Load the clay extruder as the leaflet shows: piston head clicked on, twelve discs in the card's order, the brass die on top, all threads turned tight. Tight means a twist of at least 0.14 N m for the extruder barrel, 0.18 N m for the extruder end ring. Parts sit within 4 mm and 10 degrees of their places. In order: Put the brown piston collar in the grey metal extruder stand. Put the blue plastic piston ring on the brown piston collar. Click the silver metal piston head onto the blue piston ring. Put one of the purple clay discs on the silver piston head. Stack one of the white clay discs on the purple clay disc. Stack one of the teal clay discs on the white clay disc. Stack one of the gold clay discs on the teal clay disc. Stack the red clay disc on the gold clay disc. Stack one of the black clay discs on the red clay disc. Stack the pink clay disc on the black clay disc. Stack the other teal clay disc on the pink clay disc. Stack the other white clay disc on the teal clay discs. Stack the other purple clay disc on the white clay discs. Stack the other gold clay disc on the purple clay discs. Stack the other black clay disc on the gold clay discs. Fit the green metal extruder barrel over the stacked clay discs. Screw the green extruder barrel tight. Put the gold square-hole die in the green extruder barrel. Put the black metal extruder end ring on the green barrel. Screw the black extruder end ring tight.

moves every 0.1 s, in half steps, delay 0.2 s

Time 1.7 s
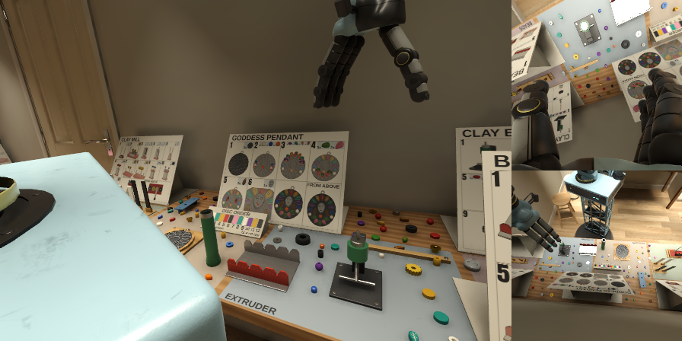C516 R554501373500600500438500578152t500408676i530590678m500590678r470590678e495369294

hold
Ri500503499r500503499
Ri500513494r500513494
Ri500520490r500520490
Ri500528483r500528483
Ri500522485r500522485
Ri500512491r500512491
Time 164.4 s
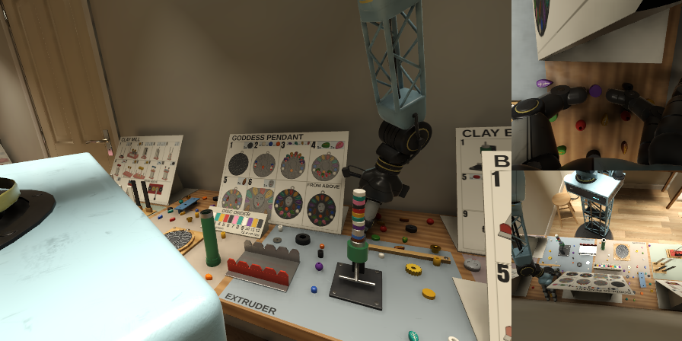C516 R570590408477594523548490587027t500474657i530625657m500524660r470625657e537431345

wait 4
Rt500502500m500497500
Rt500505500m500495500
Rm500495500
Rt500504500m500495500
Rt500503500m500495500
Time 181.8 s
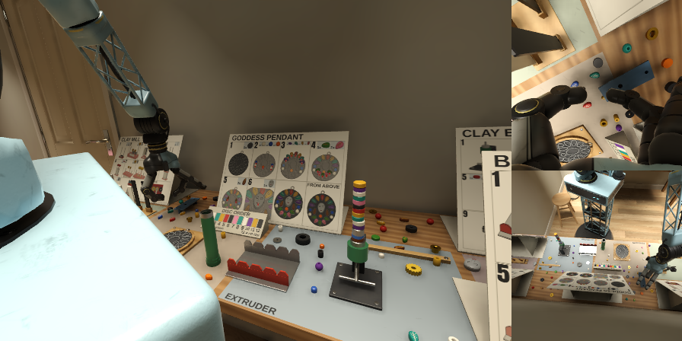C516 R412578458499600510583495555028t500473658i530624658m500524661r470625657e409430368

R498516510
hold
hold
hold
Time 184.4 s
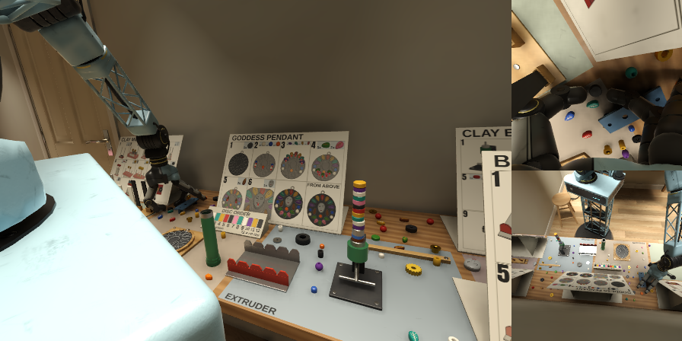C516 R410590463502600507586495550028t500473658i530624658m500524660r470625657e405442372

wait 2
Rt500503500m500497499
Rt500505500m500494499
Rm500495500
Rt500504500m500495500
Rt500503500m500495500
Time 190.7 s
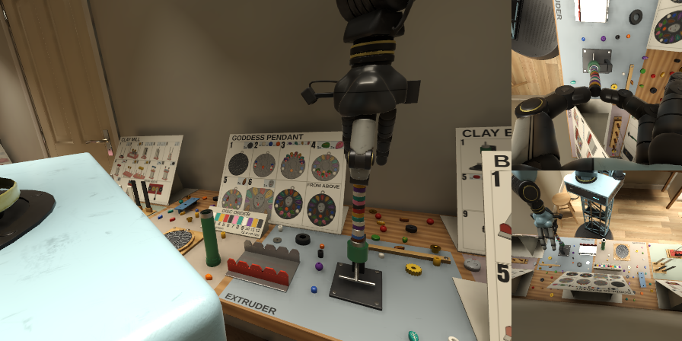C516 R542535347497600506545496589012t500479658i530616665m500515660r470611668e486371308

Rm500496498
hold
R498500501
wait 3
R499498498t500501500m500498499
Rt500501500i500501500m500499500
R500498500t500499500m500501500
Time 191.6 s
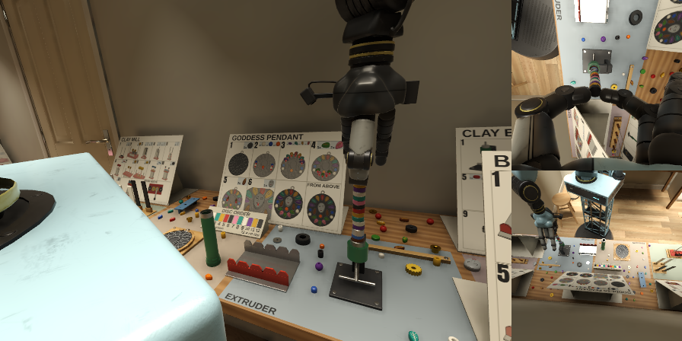C516 R542535347497600506545496589012t500479658i530616665m500514660r470611668e486371308

R500496500
R498486501t500498500i500500501m500502500
R490474503t500496500i500504497m500506500r500506496
R472476510t500493500i500506495m500509500r500510493
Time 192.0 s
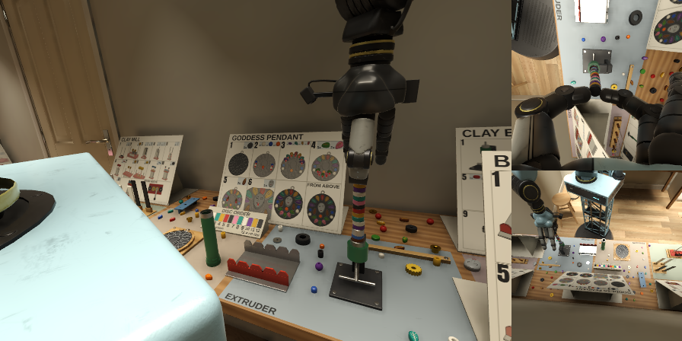C516 R542534347497600506545496589013t500479658i530616664m500515660r470611668e486371307

R450486518t500491500m500511500r500511492
R426502530497498500500t500489501m500512500r500508494
R407514538t500490501i500505496m500510500r500504496
R392526543497500500500i500505496
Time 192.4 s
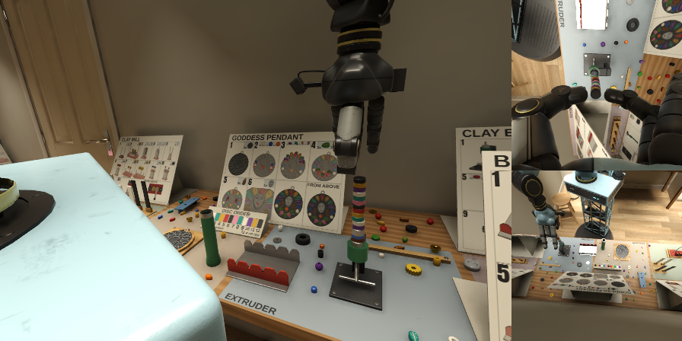C516 R534530350498600506545496589030t500471658i530619662m500525660r470621660e479368304

R385530546t500497500i500505496r500502498
R382534546497500500500t500499499
R382536546t500500499
R384538545497500500500e452514548
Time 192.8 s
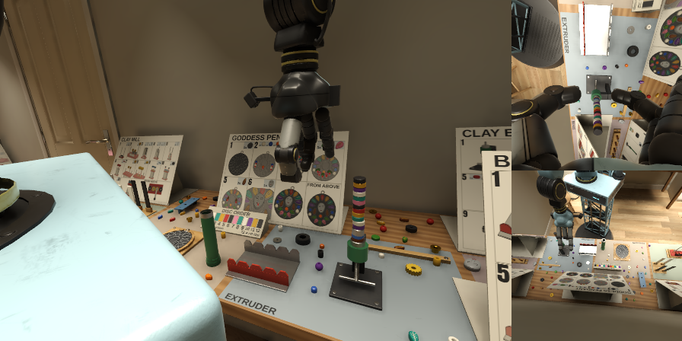C516 R512535359498600504545497589046t500464659i530623658m500533660r470624657e471369310

R387536545e446518550
R389536545499500498500e446520550
R395536540e452520548
R413532533498498501500e459520542
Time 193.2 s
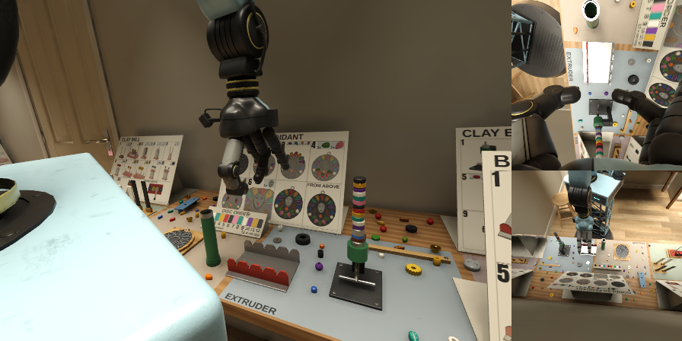C516 R491542367499600501545499589046t500464658i530625657m500533660r470624657e463371318

R429528528e468520534
R449524519e478516526
R466518513500500500500e485512520
R484510506
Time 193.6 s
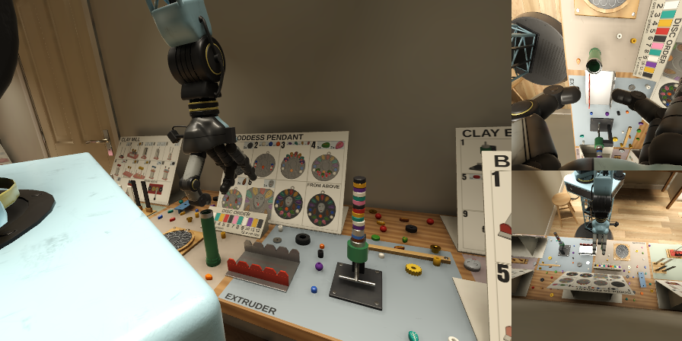C516 R472549374500600500545500589046t500464658i530625657m500533660r470624657e453376327

hold
hold
hold
R499522498
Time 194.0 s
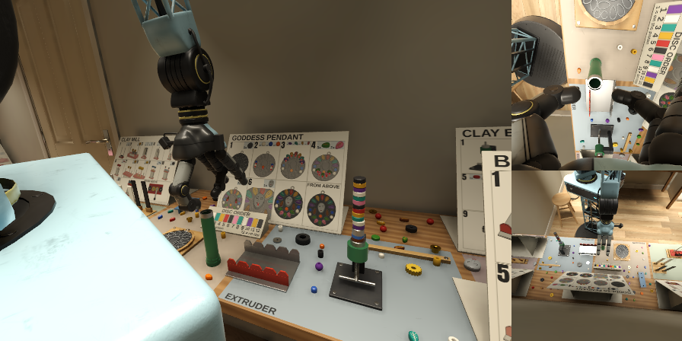C516 R467552376500600499545500589046t500464658i530625657m500533660r470624657e451377330

R497544500
R499554498
R499546498
R499536498
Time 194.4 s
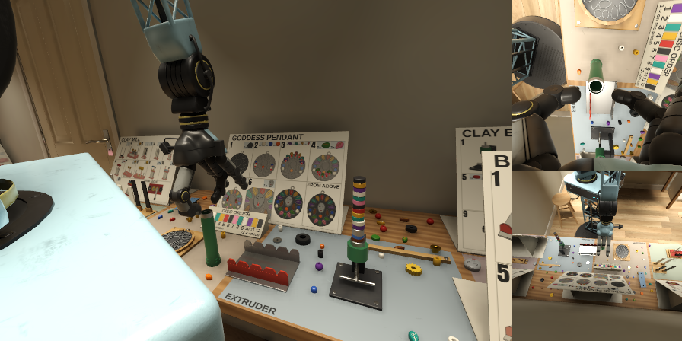C516 R467558376500600499545500589046t500464658i530625657m500533660r470624657e452382336

R500528500
R500518500
R502510499
R500504500
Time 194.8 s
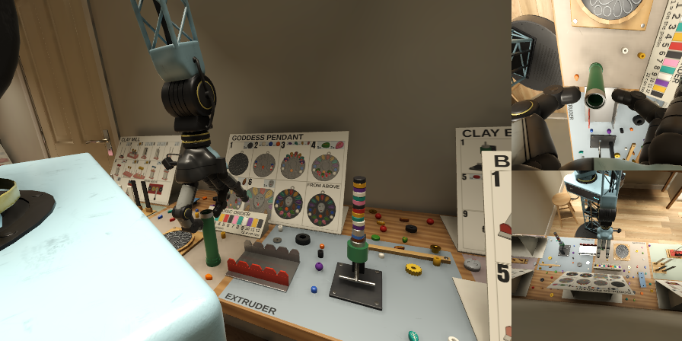C516 R467564376500600499545500589046t500464658i530625657m500533660r470624657e454385342

hold
hold
hold
Rm500498500
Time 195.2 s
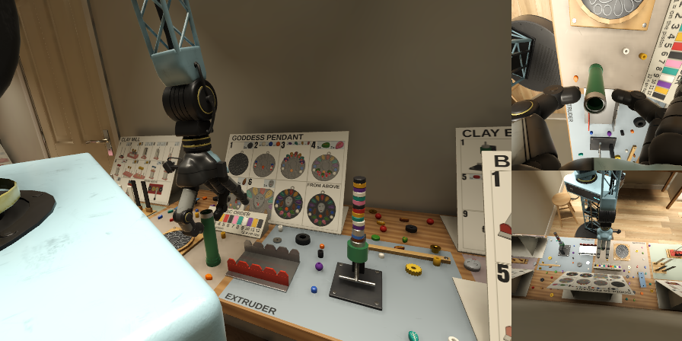C516 R467566376500600500545500589046t500464658i530625657m500533660r470624657e455386343

Rt500504500m500495500
Rm500494500
Rm500495500
Rt500504500m500495500
Rt500505500m500495500
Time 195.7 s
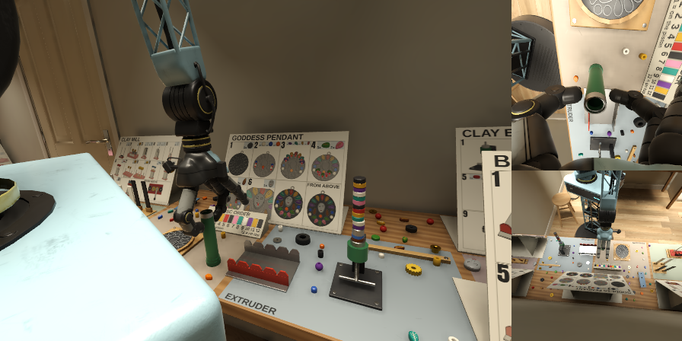C516 R467566376500600500545500589038t500467658i530625657m500528660r470624657e455386343

Rt500505500m500495500
Rt500504500m500495500
Rt500504500m500495500
Rt500499499m500499499
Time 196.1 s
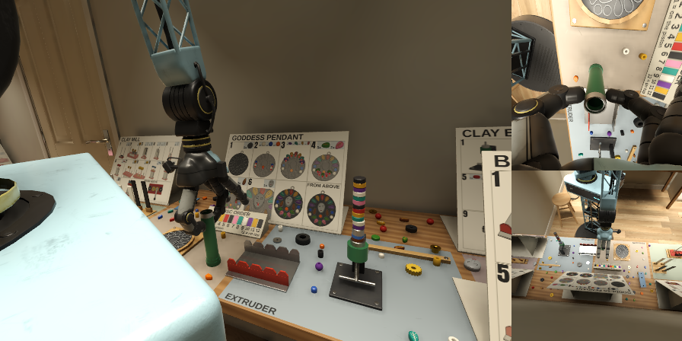C516 R467566376500600500545500589027t500472658i530625657m500522661r470624657e455386343

Rt500501499i500498502m500496498r500498501
Rt500503498i500494505m500492496r500493506
Rt500505497i500493506m500490495r500492506
Ri500493506m500492496r500492506
R502496499t500507498i500492506m500490496r500492506
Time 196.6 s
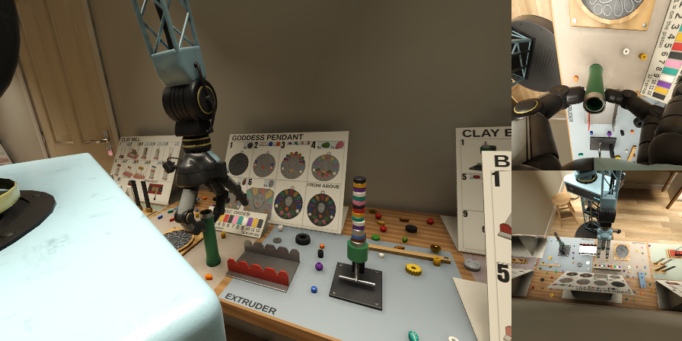C516 R467566376500600500545500589025t500472658i530620661m500520660r470619662e455386343

R503484497500498500500i500492506r500492505
R505468496500496500500i500492506r500492505
R518446493500486500500i500492505r500492505
R531428487500472500500i500494504r500492504
